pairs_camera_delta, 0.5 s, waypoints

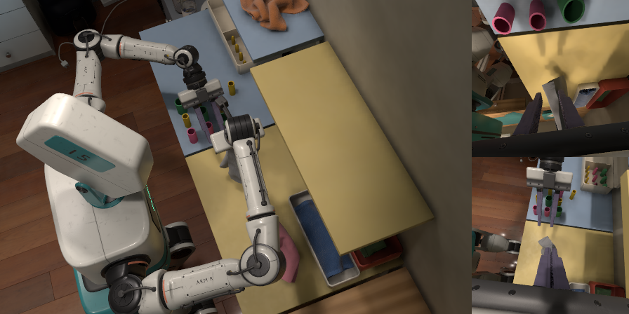R -5 -39 1407, -6 9 99, 93 -35 9, 2. L -59 -65 1587, 33 89 30, 92 -38 12, 36. Base. Camera 1515, -9 -47 -88

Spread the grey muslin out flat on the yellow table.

R: position x=+0 y=+0 z=-1 rotation rx=+0.0 ry=+0.0 rz=-0.1 grip=-1 | L: position x=+16 y=+5 z=+14 rotation rx=-3.4 ry=+6.3 rz=+11.2 | base forward=+0 left=+0 turn_left=+0.0
